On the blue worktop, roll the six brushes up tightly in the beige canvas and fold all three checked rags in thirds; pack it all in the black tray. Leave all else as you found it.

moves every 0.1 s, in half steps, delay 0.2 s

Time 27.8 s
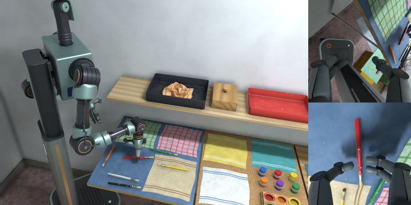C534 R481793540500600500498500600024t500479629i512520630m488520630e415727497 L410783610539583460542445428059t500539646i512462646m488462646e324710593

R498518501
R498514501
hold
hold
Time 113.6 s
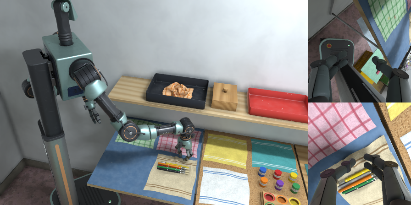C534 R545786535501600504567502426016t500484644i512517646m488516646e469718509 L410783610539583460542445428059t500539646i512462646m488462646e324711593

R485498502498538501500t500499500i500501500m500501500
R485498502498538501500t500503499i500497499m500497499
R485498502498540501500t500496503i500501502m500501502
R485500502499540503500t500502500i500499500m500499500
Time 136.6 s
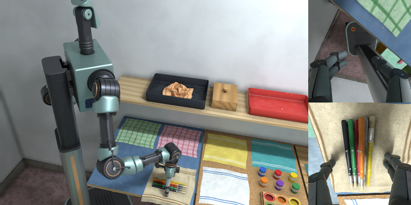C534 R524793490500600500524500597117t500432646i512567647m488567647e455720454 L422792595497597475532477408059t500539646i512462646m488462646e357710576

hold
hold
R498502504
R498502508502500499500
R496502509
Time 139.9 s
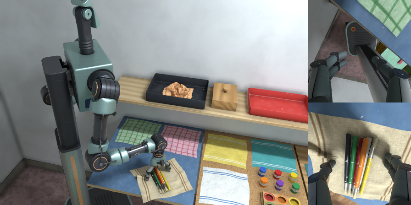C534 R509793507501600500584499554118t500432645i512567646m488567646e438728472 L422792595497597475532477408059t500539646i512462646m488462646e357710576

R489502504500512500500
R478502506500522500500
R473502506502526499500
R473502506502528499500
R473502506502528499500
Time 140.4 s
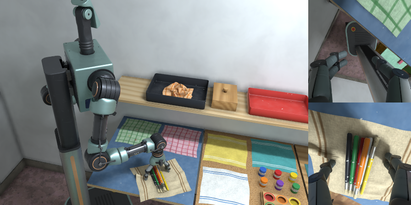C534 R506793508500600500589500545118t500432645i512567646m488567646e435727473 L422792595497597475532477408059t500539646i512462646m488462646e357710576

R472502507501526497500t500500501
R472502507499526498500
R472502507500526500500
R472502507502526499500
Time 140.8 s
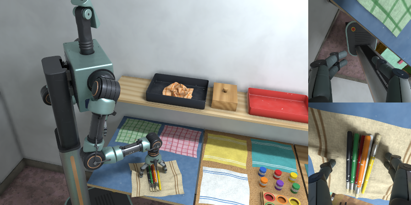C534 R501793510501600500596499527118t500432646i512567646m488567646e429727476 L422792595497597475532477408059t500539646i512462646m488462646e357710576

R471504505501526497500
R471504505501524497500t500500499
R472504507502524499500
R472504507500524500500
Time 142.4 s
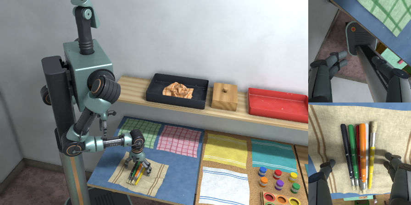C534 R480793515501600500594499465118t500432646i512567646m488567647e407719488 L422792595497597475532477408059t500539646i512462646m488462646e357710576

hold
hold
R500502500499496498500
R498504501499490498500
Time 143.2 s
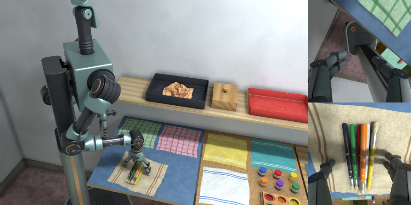C534 R480793515501600500596499472118t500432645i512567646m488567647e407719489 L422792595497597475532477408059t500539646i512462646m488462646e357710576

R500478496506498499500t500505501i500496501m500498500
R502474492512498497500t500510503i500491502m500493502
R501468486519498496500t500503500i500495500m500495500
R500464479520496495500m500496500
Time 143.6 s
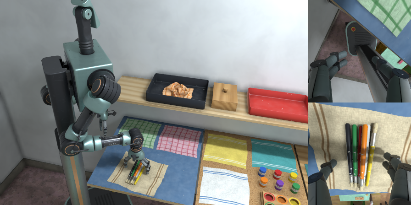C534 R480789514502600504597499475109t500437646i512563647m488564647e406718484 L422792595497597475532477408059t500539646i512462646m488462646e357710576

R498470469520498495500t500499499i500498499
R499478462520500495500t500501499m500499499
R497482458520500495500t500501501i500498501m500498500
R497484458519500496500t500509501i500492501m500492501
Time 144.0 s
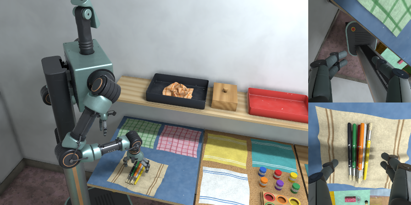C534 R480783508506598519597499476102t500439646i512558647m488559647e412709454 L422792595497597475532477408059t500539646i512462646m488462646e357710576

R497486463517500497500t500502500i500498500m500499500
R498488469512500497500t500507500i500495500m500496500
R497490479510498497500t500497499i500504499m500503499
hold
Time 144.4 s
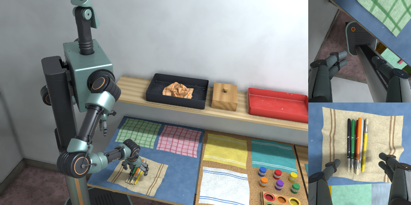C534 R479779500508595531597500476093t500444646i512554647m488555647e431688427 L422792595497597475532477408059t500539646i512462646m488462646e357710576

R500498500
Rt500498500
R501500502500500500500
hold
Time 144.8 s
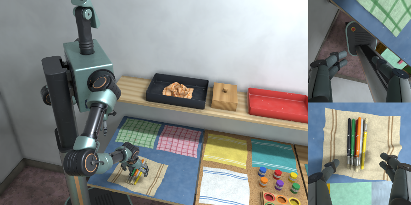C534 R478779499508594533597500476099t500442646i512557646m488557647e436683424 L422792595497597475532477408059t500539646i512462646m488462646e357710576

hold
R500498500
hold
B498500495
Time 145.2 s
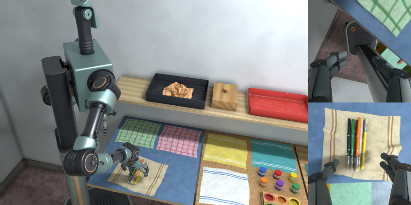C534 R479779499508594533597500476100t500441646i512558646m488557647e436683424 L422792595497597475532477408059t500539646i512462646m488462646e357710576

B494500484
B489500471
B484501459
B479501449
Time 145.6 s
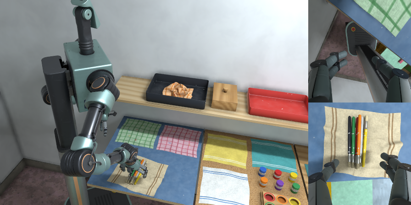C534 R475779495509594533596500472100t500441646i512558646m488557647e429683422 L423792593496597475528477407059t500539646i512462646m488462646e356710577

B476501441
B473502432
B472502427
B470502423
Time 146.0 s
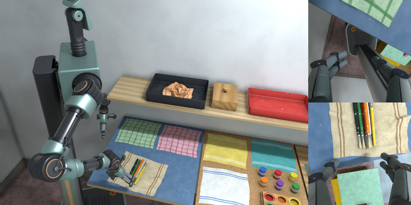C534 R455779482515594531590500456100t500441646i512558646m488557647e397683417 L421792587492597477511477403059t500539646i512462646m488462646e353710583

B470502424
B472503428
B473503431
B476502438
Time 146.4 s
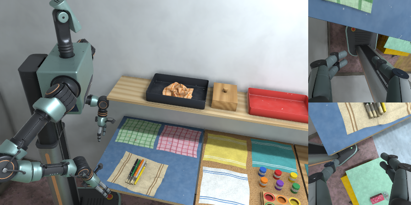C534 R427779469522594527577500436100t500441646i512558646m488557647e356683420 L418792580487597479489478403059t500539646i512462646m488462646e351710592

B479501446
B484501458
B488500468
B493500481
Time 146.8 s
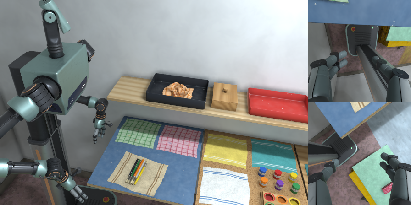C534 R406779465526594523566500424100t500441646i512558646m488557647e328683428 L415792576484597481473477406059t500539646i512462646m488462646e351710598

hold
hold
B500500500
R501506502e500506500 L501506502e500506500
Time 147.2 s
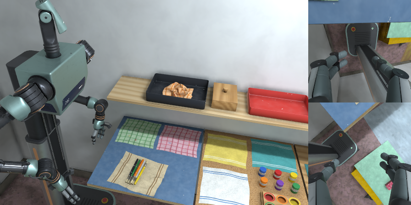C534 R402779465527594522563500422100t500441646i512558646m488557647e322683430 L415792575483597482470477407059t500539646i512462646m488462646e351710599

R498520501e500520500 L498520501e500520500
R498532501e502532499 L498532501e500534500
R501534502e501534497 L501534502e500536500
R503524501e501526497 L503524501e500528500
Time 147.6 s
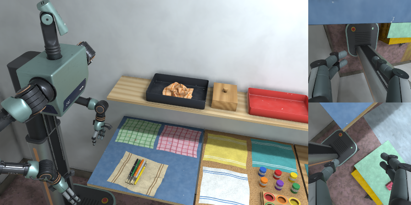C534 R401783465527594522563500422100t500441646i512558646m488557647e322687431 L414796575483597482469477408059t500539646i512462646m488462646e351714599

Re501510497
R501500502
hold
hold
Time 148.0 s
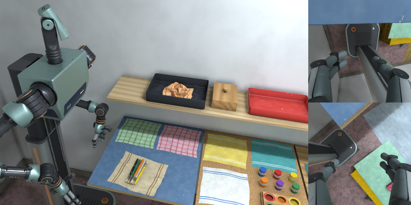C534 R402786465527594522563500422100t500441646i512558646m488557647e322690430 L415799575483597482470477407059t500539646i512462646m488462646e351717599

hold
R510498506502498499500t500499500i500502500m500502500 L502496496496506498500
R519496510502496499500t500497500i500503500m500503500 L505490493494514494500
R524496514502494496500 L506484487491520492500
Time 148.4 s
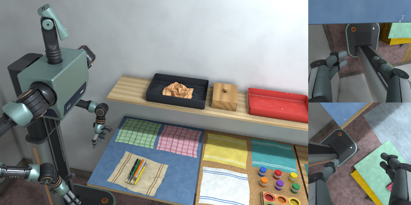C534 R402786465527594522563500423100t500441646i512558646m488558647e322691431 L415799574483597481468477408059t500539646i512462646m488462646e351717599

R529494518502494496500t500497500i500503500m500503500 L507480484487524489500
R532494519502494496500 L507478484487526489500
R535494521504492495500t500498500i500503500m500503500 L507478484486526487500t500503500i500497500m500497500
R539496524505490497500 L508476482486528487500
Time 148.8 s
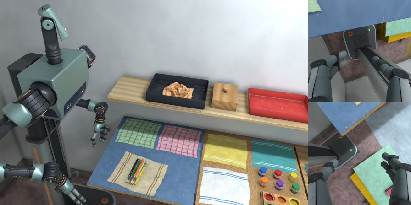C534 R408785468528593525567500425107t500437646i512561647m488561647e321699438 L416795571487596476451473417059t500539646i512462646m488462646e349716598

R544494523505490497500t500497500i500503500m500503500 L510476481486528487500t500504500i500496500m500496500
R545494525506490494500t500498500 L511480480486528487500t500504500i500496500m500496500
R545494525508488493500t500497500i500503500m500503500 L513482479486528487500t500504500i500496500m500496500
R546494527508486493500 L517486478486528487500t500505500i500495500m500495500
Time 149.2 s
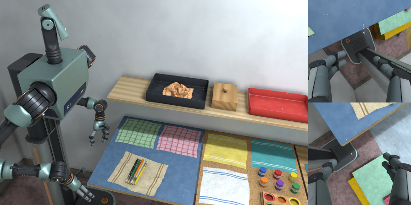C534 R417784473529590531572500431113t500434646i512564647m488564647e324711449 L418790567490594468432471433067t500543646i512459646m488459646e348715596

R545494525507486492500t500498500i500502500m500503500 L523490475486530487500
R546494527507486492500 L526494473486530487500t500505500i500495500m500495500
R545496525508486493500t500498500i500502500m500502500 L526496473484528488500
R544496523508486493500 L527496475486528487500t500505500i500494500m500494500
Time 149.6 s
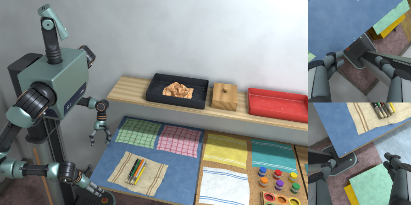C534 R427783479531587539579500439118t500432646i512567646m488567647e331721458 L422788561491591461416472453077t500548646i512454646m488454646e351718595

R544498523506486494500t500497500i500503500m500502500 L528496477486528487500t500503500i500497500m500497500
R545498522506488494500t500498500 L527496475487526489500t500506500i500494500m500494500
R545498522506488494500t500498500i500503500m500502500 L527496475487526489500t500503500i500497500m500497500
R547496521508488493500 L531496473486528487500t500506500i500494500m500494500
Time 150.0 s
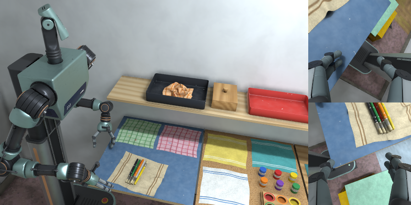C534 R436783484530583547585499447124t500429645i512570646m488570646e340729466 L428787555490588453406476474086t500552646i512449647m488449647e357723596

R546496520508490493500t500498500i500502500m500502500 L533496474486528487500t500502500i500498500m500498500
R548498519506488494500t500498500m500502500 L541494471486528487500t500506500i500494500m500494500
R546498520506488494500t500497500i500502500m500503500 L548494472486528487500t500502500i500498500m500498500
R548498519505488493500 L555494471486530487500t500507500i500493500m500493500
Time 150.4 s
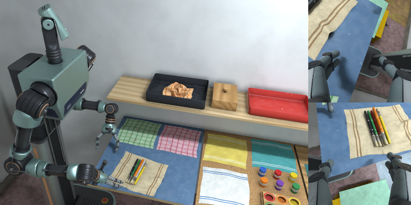C534 R447782489530579553589497455126t500427645i512573646m488572646e351735472 L436786549488584446401484497096t500557646i512444647m488444647e365729595

R548500519505490493500 L559494470486528487500t500502500i500497500m500497500
R547502517504492495500 L559492470486528487500t500507500i500493500m500493500
R547502517503494498500 L560492472486528487500t500502500i500498500m500498500
R544502516502496499500 L560492472486528487500t500507500i500493500m500493500
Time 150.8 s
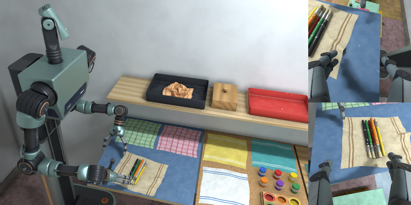C534 R457782493529576559592495462126t500424645i512574646m488574646e363738476 L448784542483579441402494520107t500563646i512439647m488439647e381736593

R543504514 L565494472486526487500t500502500i500497500m500497500
R539506512501498497500 L573496471490518490500t500507500i500493500m500493500
R537508511 L581498472494510494500t500503500i500498500m500498500
R531510510 L584500474t500506500i500494500m500494500
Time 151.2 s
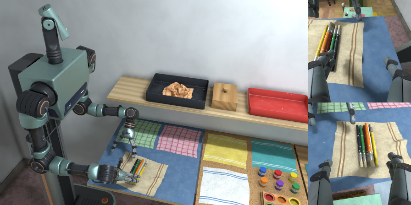C534 R467784496528575560593494464126t500424645i512574646m488574646e374740480 L463783536478575437408505538119t500568646i512432647m488432647e398739591

R526510508 L582504478500500500500t500504500
R519512505 L572508481
R514514504 L558514485i500499500m500499500
R509512504 L538520490
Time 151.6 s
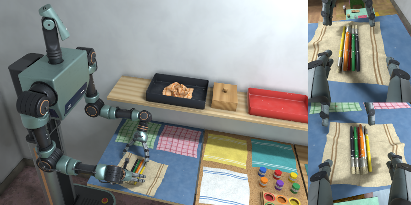C534 R473786498528574561593494464126t500424645i512574646m488574646e380740482 L481785530477574437408505540126t500575646i512426647m488426647e417739587

R506510503 L522524494
R501506502 L508514498
L500504500
hold
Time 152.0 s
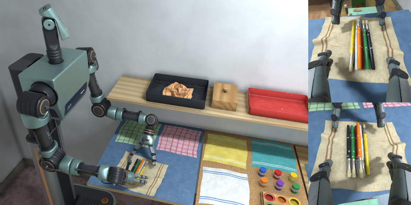C534 R475789498528574561593494464126t500424645i512574646m488574646e382740482 L487789529477574437408505540126t500575646i512426647m488426647e424737586

hold
R500498500
hold
L497498499
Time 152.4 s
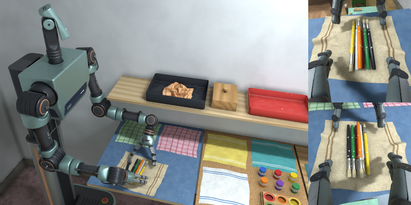C534 R475789498528574561593494464126t500424645i512574646m488574646e382740482 L487789529478574437408506539126t500575646i512426647m488426647e424737586

L495496499
hold
hold
hold
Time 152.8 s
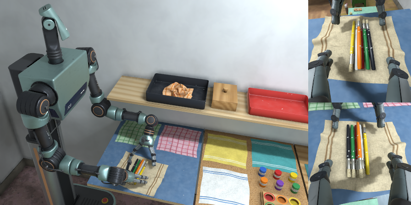C534 R475789498528574561593494464126t500424645i512574646m488574646e382740482 L487789528478574437408506539126t500575646i512426647m488426647e423737586

R498504501 L500504500
R498508501 L500508500
R498510501 L498510501
R499512498 L498512501
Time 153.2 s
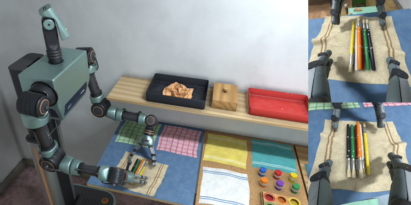C534 R475790498528574561593494464126t500424645i512574646m488574646e382740482 L487790528477574437408506539126t500575646i512426647m488426647e423737586

R497512499 L498512501
R498508501 L498508501
R498504501 L498506501
L497504502
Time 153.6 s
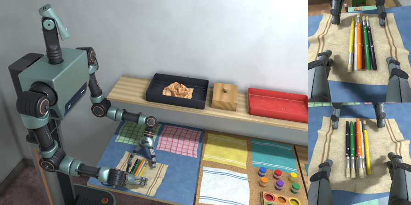C534 R475793498528574561593494464126t500424645i512574646m488574646e382740482 L487792528477574437408506539126t500575646i512426647m488426647e424737586

R492502502500498500500t500501500 L490504503
R484502505 L482504506499498498500
R477502504 L474504508
R473502506499498498500 L469504511501498497500
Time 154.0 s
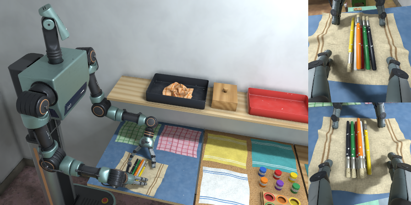C534 R474793499527574561593495465126t500425645i512574646m488574646e381740482 L486793529477574436408505539126t500575646i512426647m488426646e423738586

R472502507499496498500 L468504512501496497500t500500499
R472502507 L467504510
R469502506499496498500 L465504511499496498500
R467502507t500499500 L463504512499496498500
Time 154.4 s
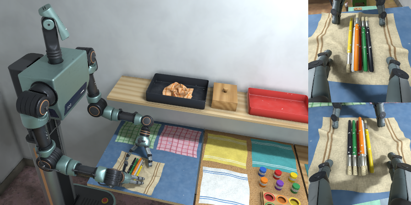C534 R469793500526574562594495466126t500426645i512574646m488574646e377740483 L480793531479574436407505537126t500575645i512426647m488426646e416739588

R465502507499496498500 L461504513499496498500
R463502508499496498500 L460504514501496497500
R463502508499496498500 L458504515501496497500
R464502509499496498500 L457504513499496498500
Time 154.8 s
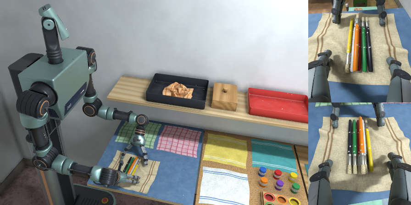C534 R462793501525574562595495469126t500425645i512574646m488574646e371739484 L473793533481574436406505534126t500575645i512426647m488426646e407740590

R464502509499496498500 L460504514499496498500t500501501
R462502510 L460504514499496498500
R463502508499496498500 L460504514501496497500m500501500
R465502507 L460504514501496497500
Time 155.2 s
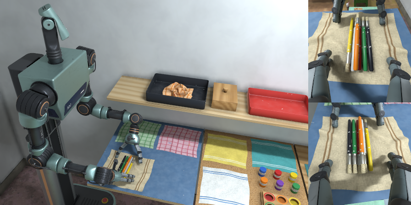C534 R455793503524574563595494471126t500425645i512574646m488574646e365739486 L465793536483574435405505531126t500576645i512426647m488426646e398739593

R465502507499496498500 L459504512500496500500
R466502508499496498500 L463504512499496498500
R467502507500496500500 L465504511501496497500
R470502508 L466504513501496497500t500499500m500501501
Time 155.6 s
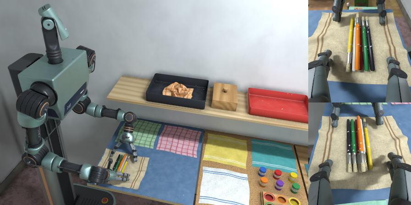C534 R448793504522574564596494473126t500425645i512574646m488574646e359737487 L457793538485574434404505527126t500576646i512426647m488425646e390738595

R472502507499496498500 L468504512499496498500
R473502506 L469504511
R477502504 L474504508501498497500t500500499
R481502504499498498500 L479504508501498497500
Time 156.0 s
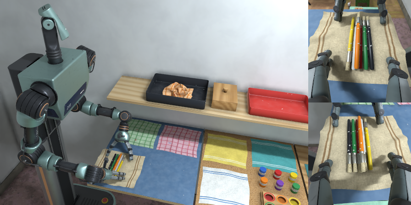C534 R443793506520574564597495475126t500425645i512574646m488575646e355736488 L451793540487574434403505525126t500575646i512426647m488425646e383736597

R488502503 L484504505
hold
Lt500501500
Lt500502500
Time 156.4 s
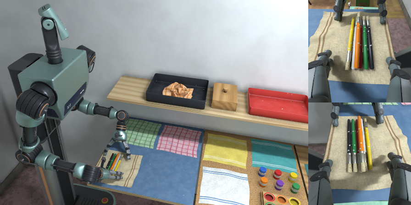C534 R441793506520574564597495476126t500425646i512574646m488575646e353736488 L449792541488574434403505524126t500574645i512426647m488426647e380735598

hold
Lm500501500
hold
hold
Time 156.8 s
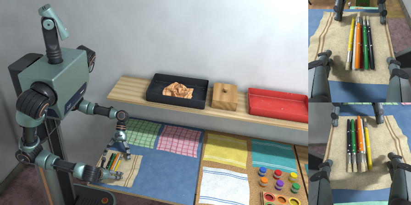C534 R441793506520574564597495476126t500425645i512574646m488575646e353736488 L449793541488574434403505524126t500576645i512426647m488426647e380735598

Lm500501500
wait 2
R494494501498500497500t500502501i500497501m500497501 L495496503500500496500t500497501i500502501m500503501
R492486502496500493500t500508503i500493503m500493503 L492486502500500493500t500490503i500507502m500507502
R492480502497500490500t500514505i500488504m500489504 L490480503498500489500t500481505i500514504m500515504
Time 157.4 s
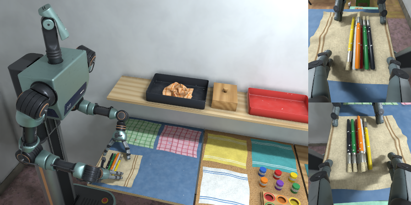C534 R440793506520574564597495476126t500425646i512574646m488575646e353735489 L449792541488574434403505524126t500576645i512426647m488426646e379735598

R489480502497500488500t500513504m500490503 L490480503496500489500t500479505i500516504m500516504
R487480501498498485500t500499497i500500498m500500498 L487482505494500485500t500502497i500500498m500499498
R486480499498498480500i500503497m500503497 L488480507493500481500t500507497i500495498m500495498
R480480498498500476500t500494496i500503497m500503497 L484480512491502477500t500499499i500501499m500502499
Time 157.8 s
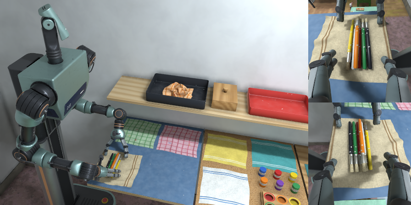C534 R439789507526574562596487476109t500438650i512564650m488564650e347733490 L447789542494573432404513523099t500557650i512440650m488441650e374733600

R476480495498500473500t500501498i500499498m500499498 L480480514489502477500t500500498i500499498m500500498
R474482494499498470500t500505499i500497499m500497499 L478482518487502473500t500499498
R471482494500496468500t500506500i500496500m500496500 L478482518485502470500t500500497i500499498m500500498
R469486495501496465500t500504500i500495500m500495500 L476486519485502470500i500502499m500503499
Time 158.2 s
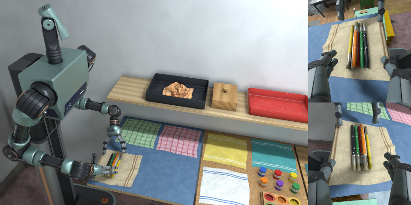C534 R435784506538569562592469477115t500433646i512565647m488566647e335727487 L444784544505569427408531523106t500561647i512437648m488439648e364727607

R469488495498498464500i500494500m500495500 L476488519485504470500t500497500i500504500m500505500
R469492495497498467500t500502500i500495500m500495500 L475490517486504469500t500497500i500505500m500505500
R469494495497496467500t500502500i500495500m500495500 L473494518486504469500t500497500i500505500m500505500
R466496494498496464500t500503500i500495500m500495500 L472498519486504469500i500504500m500504500
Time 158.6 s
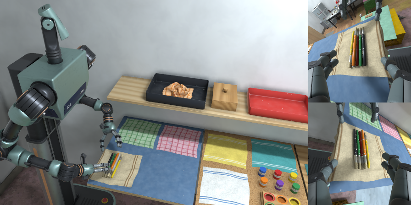C534 R428781505553558562582446480104t500439645i512559646m488560646e323719481 L439781548518557420418554520103t500560645i512439647m488441647e357719618

R464500493498496464500t500507500i500494500m500495500 L470500520488504468500t500498500i500505500m500505500
R462504494495496464500t500503500m500495500 L470502520487504466500t500498500i500505500m500504500
R466506497493496465500t500506500i500494500m500494500 L472506519487504466500t500497500i500505500m500505500
R469508499493496465500t500502500m500495500 L472510516487504466500t500497500i500505500m500504500
